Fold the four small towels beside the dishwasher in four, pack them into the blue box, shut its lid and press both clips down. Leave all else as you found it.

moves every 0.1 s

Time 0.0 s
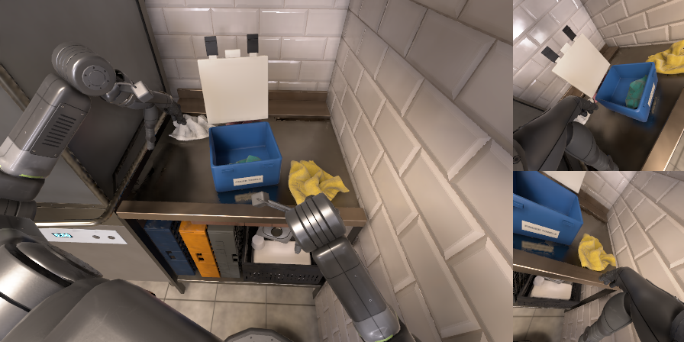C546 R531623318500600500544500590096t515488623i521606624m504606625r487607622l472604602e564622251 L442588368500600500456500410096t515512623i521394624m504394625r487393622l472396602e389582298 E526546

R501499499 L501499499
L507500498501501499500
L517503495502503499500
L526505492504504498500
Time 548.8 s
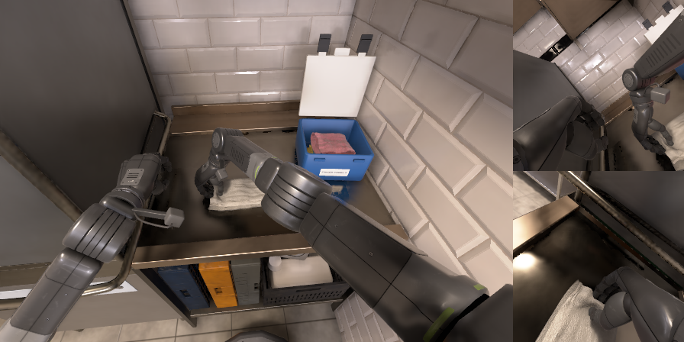C546 R465649367520598501402520495014t515530625i521559625m504560625r488560622l473562609e519576308 L445600342499579561502561421018t515470624i521436625m504437625r487436622l473434609e398618245 E494546

R504500499500500499500t500505500i500495500m500495500r500494500l500495500
R504500499500500499500t500505500i500495500m500495500r500494500l500495500
R504500499500500498500t500506500i500494500m500494500r500494500l500495500
R504500499t500507500i500494500m500494500r500494500l500495500
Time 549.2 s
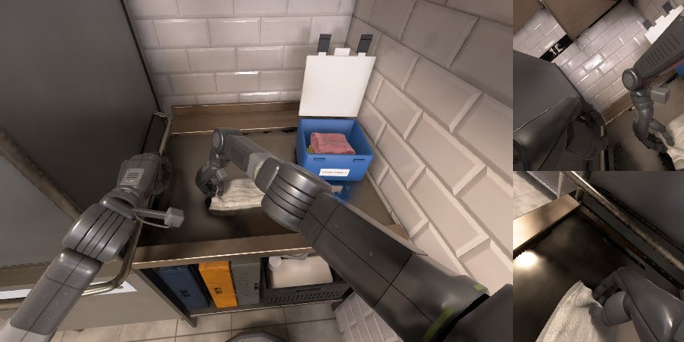C546 R466649367522597501403523495008t515532625i521555626m504555626r488553622l472556609e518576308 L445600342499579561502561421018t515470624i521436625m504437625r487436622l473434609e398618245 E494546

R504501499500500499500t500503499i500492499m500494499r500494499l500495500
R505501499500500498500i500492498m500493499r500495499l500495500e504502500
Rt501513497i499492498m500496498l500495500
Rt502528491i498487495m501494497
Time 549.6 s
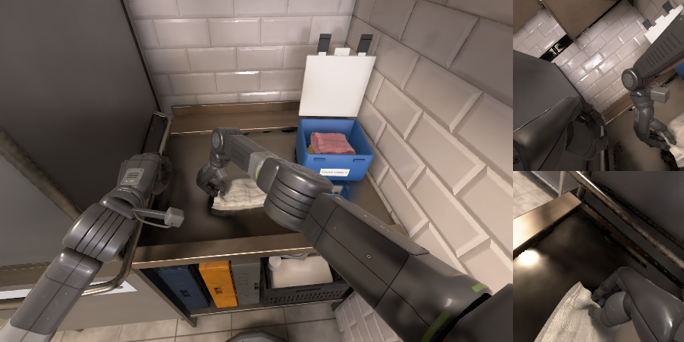C546 R467649367525597501403525495006t515531626i522552626m504551626r487547621l472550609e519576308 L445600342499579561502561421018t515470624i521436625m504437625r487436622l473434609e398618245 E494546

R502500499t504541482i497481491m501491494
Rt505543479i497478489m501489494
Ri497477489
L501499499
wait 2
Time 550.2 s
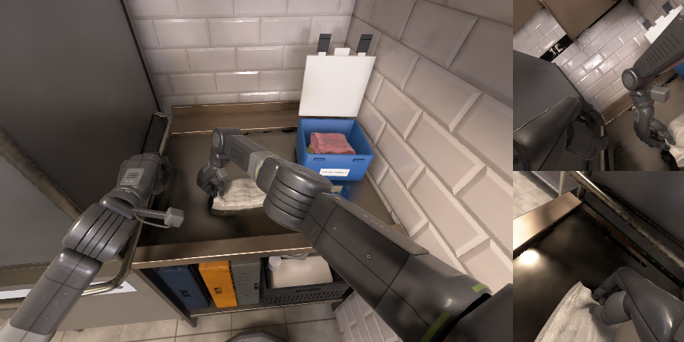C546 R468649367525597501403525495003t515534625i522553626m504552626r487547621l472549609e519576308 L445600342499579561502561421018t515470624i521436625m504437625r487436622l473434609e398618245 E494546

R501495500
R502489500
R505483500501500501500
R509480500500500502500
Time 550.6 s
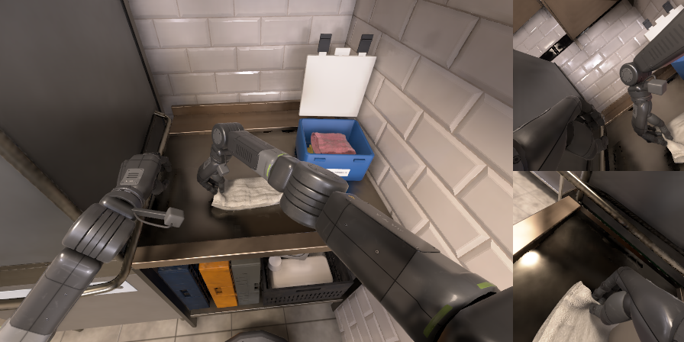C546 R469644367524597501403524495003t515535625i522553626m504552626r487547621l472549609e527578311 L445600342499579561502561421018t515470624i521436625m504437625r487436622l473434609e399618245 E494546

R510479500500500503500e528498510
R510480500500500504500e527494510
R509484499e520495507
R506490499499500502500e511497504
